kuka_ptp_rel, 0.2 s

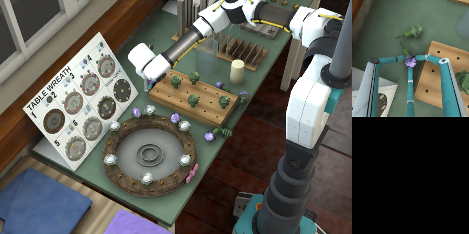R joints 81 14 -110 79 64 -86 -98, 673 -120 804, 20 -42 -88, -96 10 -26, 34, tips 0 -22 198, 20 12 199, -20 12 199. Torso joints 378. Base. Camera -119 942 2229, 33 -52 -78, -85 -53 -1

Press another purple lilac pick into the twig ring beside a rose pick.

PTP_REL {A1 0.06, A2 -0.02, A3 0.04, A4 0.07, A5 0.04, A6 -0.09, A7 0.03}
GRIP(18.8)
